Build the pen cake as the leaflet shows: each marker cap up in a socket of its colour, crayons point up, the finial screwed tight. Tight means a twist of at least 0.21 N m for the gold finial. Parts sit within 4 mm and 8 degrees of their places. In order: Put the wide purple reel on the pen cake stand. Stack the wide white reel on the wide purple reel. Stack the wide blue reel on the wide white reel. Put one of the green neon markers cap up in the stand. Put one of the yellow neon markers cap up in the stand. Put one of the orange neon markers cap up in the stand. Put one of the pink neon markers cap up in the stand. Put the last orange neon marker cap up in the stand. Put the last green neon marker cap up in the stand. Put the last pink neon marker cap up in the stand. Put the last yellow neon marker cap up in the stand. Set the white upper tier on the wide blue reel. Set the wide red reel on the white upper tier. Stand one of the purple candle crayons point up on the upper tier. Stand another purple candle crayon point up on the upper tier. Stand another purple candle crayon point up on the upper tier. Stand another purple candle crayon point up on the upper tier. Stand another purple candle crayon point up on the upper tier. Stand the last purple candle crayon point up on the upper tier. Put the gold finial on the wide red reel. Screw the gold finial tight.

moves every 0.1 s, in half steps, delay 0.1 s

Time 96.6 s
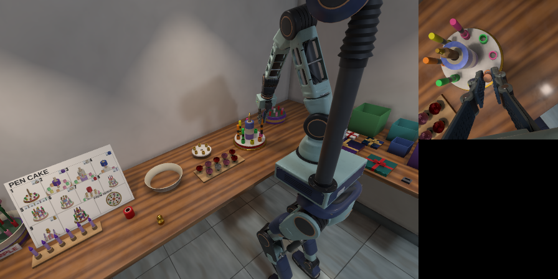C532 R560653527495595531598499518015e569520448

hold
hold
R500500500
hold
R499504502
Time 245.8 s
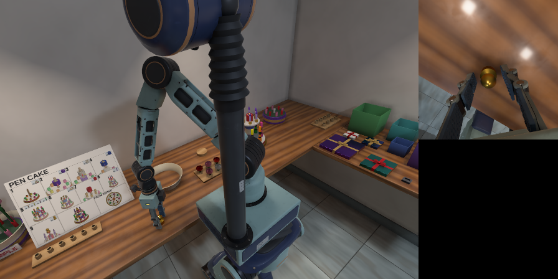C532 R425689393500600500508500600042e458539409

hold
hold
hold
hold
hold
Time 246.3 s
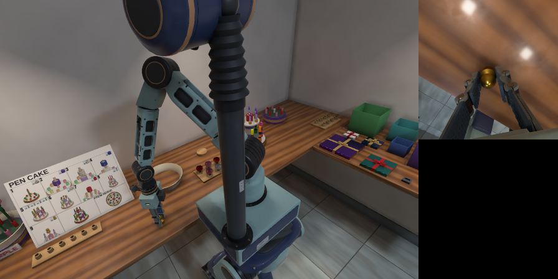C532 R425689393500600500508500600028e458539409

R505480506
R514460517500498500500
R533454542500492500500
R552460562500488500500e575470544
R559464572498488499500
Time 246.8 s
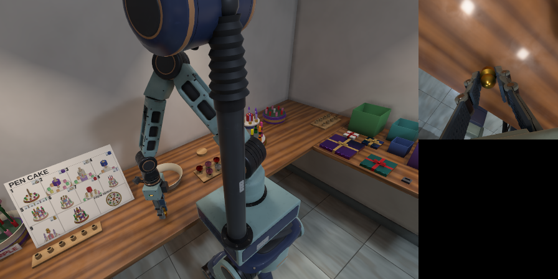C532 R429681399499600500504500600028e466534412

R566466579501486498500
R564468578501486498500
R565468576501486498500
R565468576501486498500
R564468578501486498500
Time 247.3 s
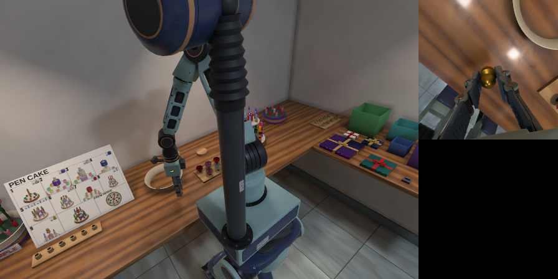C532 R449671423499600500489500599028e495525422

R564468578501486498500
R564468578501486498500
R566466579501484498500e576492496
R565468576501484498500e571496494
R564468578502486499500e561496491
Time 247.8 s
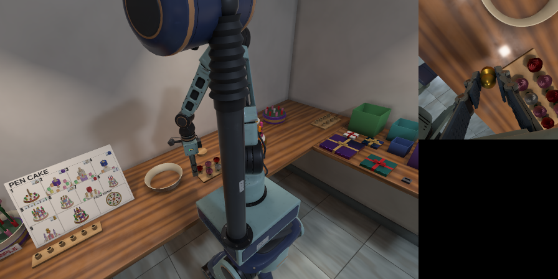C532 R466661444500600499475501597028e516523421

R564468578502486499500e555498492
R565468576501486498500e550502494
R565468576501486498500
R564468578501486498500
R566468579501486498500
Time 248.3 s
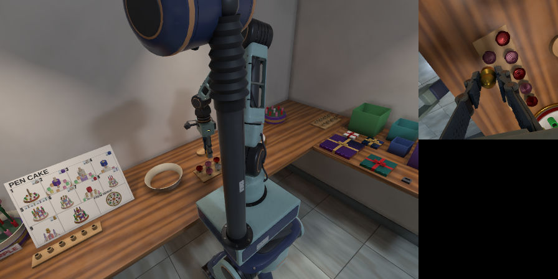C532 R484652466500600499462500593028e531523420

R565468576501486498500
R565466576501486498500
R562466577501486498500
R564468578500486500500e540524519
R565468576500486500500e540526520
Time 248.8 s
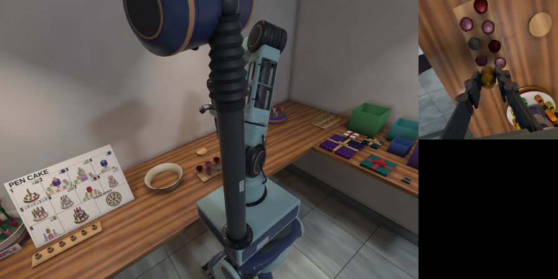C532 R501643487500600499450501587028e542528424

R566466579502486499500e535526523
R562468577502486499500
R562468577501486498500
R566468579501486498500
R562468577501486498500
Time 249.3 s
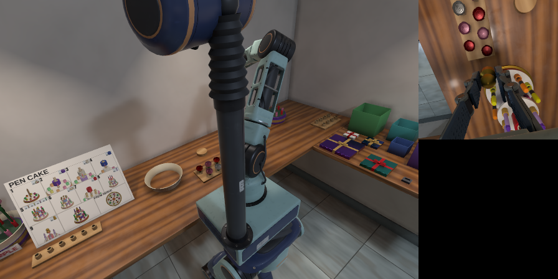C532 R519634509499600499439501579028e550537432

R564466578502486499500
R564468578502486499500
R564470578502486499500
R564476578501486498500e498560554
R561498575501486498500e493570556
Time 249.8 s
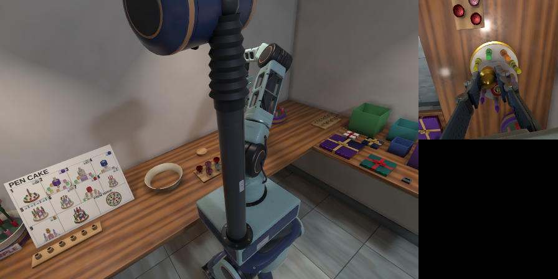C532 R537626530499600499428500570028e551550444

R553522566501488498500
R533540542
R510542516502498499500
R501526502
R500508500
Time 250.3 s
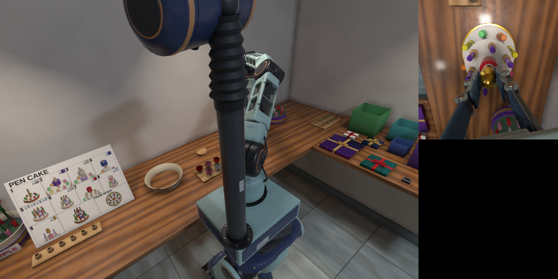C532 R544634540500600499424500565028e550562452

hold
hold
R500504500
R499508502
R499512502502500501500
R500512500
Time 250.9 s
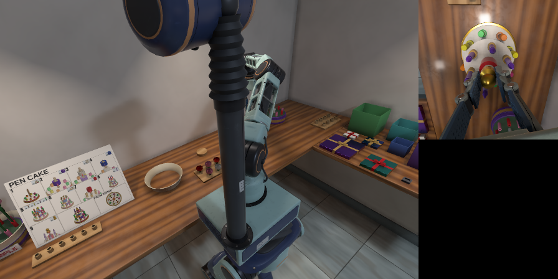C532 R544635540500600500424500565028e551562452

R500510500
R500508500
R498508499
hold
hold
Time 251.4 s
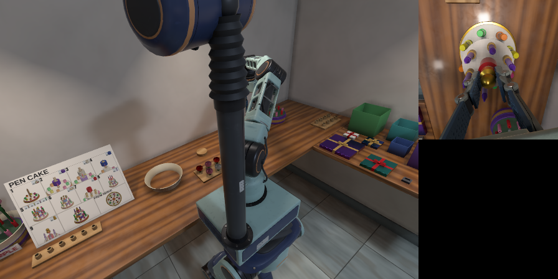C532 R544638540500600500424500565028e551562452

hold
R498508499
R498516499500506500500
R498514499500544500500
R498510499500584500500
R498510499499604502500e491496501
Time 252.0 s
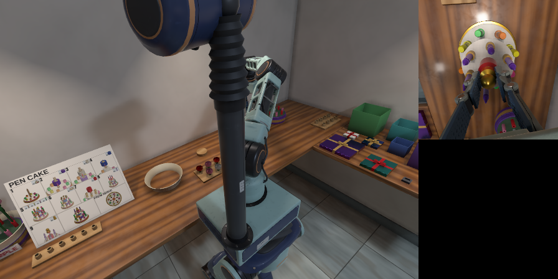C532 R544639540500600501441499580028e550561452

R498510499501608502500e493496502
R498510499501608502500e492494500
R498510499501608502500
R498510499501606502500
R498510499501608502500
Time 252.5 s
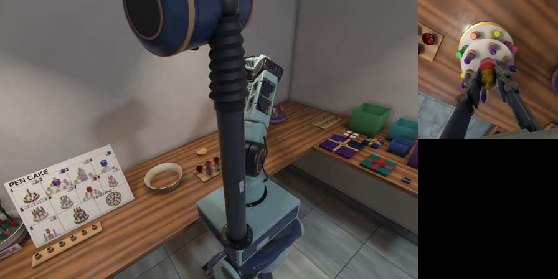C532 R544639540500600501536500593028e547559452

R498510499501608502500
R498510499501608502500
R498510499502606501500
R498510499500606500500e489494501
R498510499499608502500
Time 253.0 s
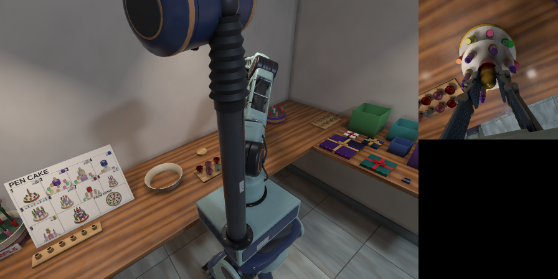C532 R544639540500600501598500519028e543556452

R499510498501604502500
R499510498501606502500
R498508499499606502500
R498508499499608502500
R499508498501608502500
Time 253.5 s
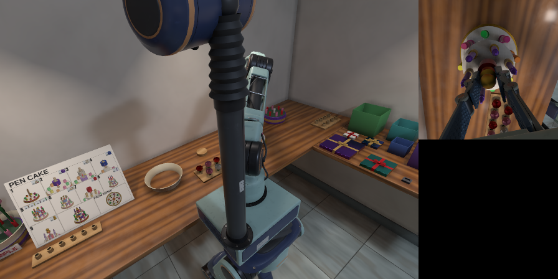C532 R544639540500600501569501428028e538554453

R499508498501608502500e487496502
R501508498499604502500e489502503
R501508498501606502500e484498504
R501508498502608501500e482496503
R501508498502608501500
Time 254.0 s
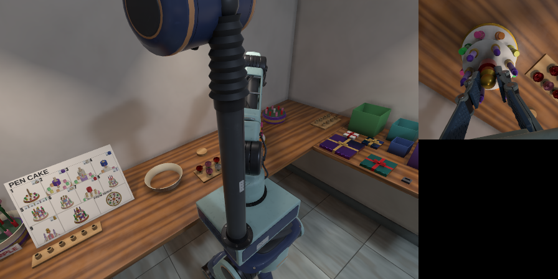C532 R544639540500600501477501403028e533554454

R501508498502608501500
R501508498502606501500
R501506498502600501500
R501502496500562500500
R501498496500522500515
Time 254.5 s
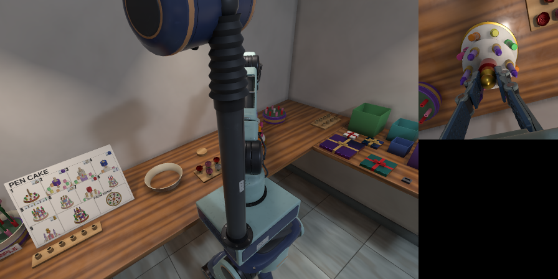C532 R544639540500600501407500462028e529554454

R499498496500504500508
hold
hold
hold
hold
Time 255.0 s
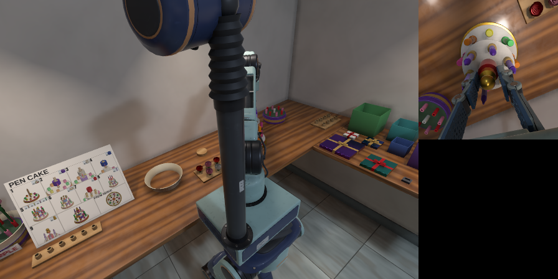C532 R544639540500600501406500466036e528553454

R500500500499456498500
R499500502499412498500
R502500501498398499500e524502497
R502500501498394499500
R502500501498394499500
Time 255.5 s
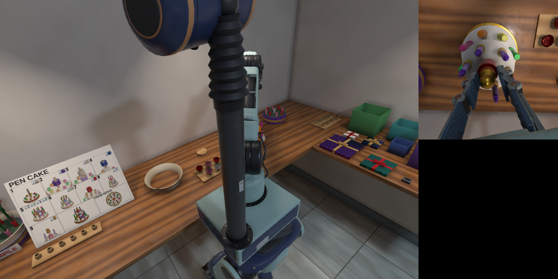C532 R544639540500600501453501412036e532553454

R498502499499394498500
R500500500499396498500
R500500500498392499500
R502500501498396499500e526506496
R502500501498396499500
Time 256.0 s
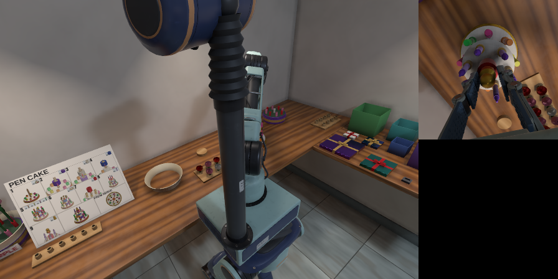C532 R544639540501600501550501414036e537554453

R500500500498396499500
R498500501498396499500
R500502500499396498500
R500500500499396498500
R500500500498394499500e522510496
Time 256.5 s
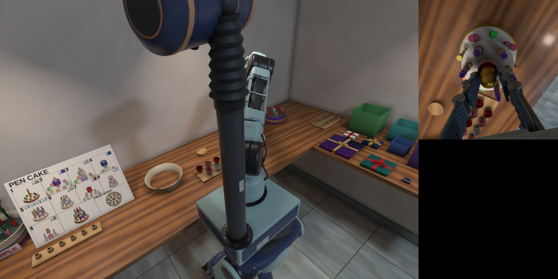C532 R544639540500600501600500496036e541555452

R499500502498396499500
R502500501498394499500
R498500499499394498500
R500502500499394498500
R498502499498394499500e519514500
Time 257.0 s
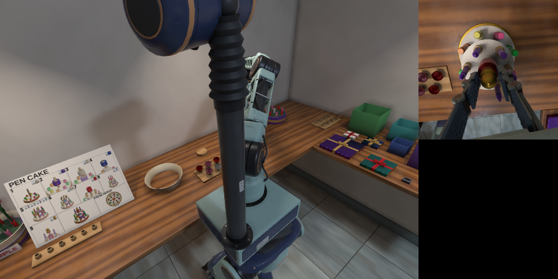C532 R544639540500600501557499582036e546558452

R500500500498396499500
R500500500499394498500
R500500500499394498500
R500500500498396499500
R500500500498396499500e516514501
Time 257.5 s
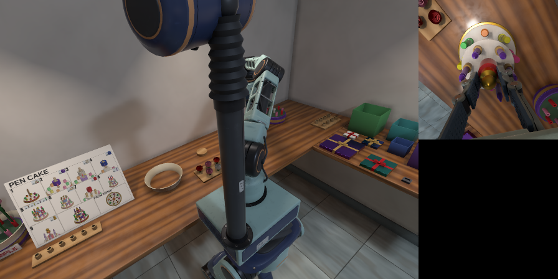C532 R544639540499600501462499592036e550561452

R500502500499402498500
R500500500501440498500
R498500499500478500500
hold
R499500502500500500480
